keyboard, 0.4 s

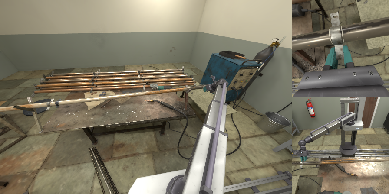R 609 563 811, -12 77 62, 98 0 18, 19. Camera 747, 0 63 78, 100 0 0

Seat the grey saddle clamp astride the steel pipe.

> z20
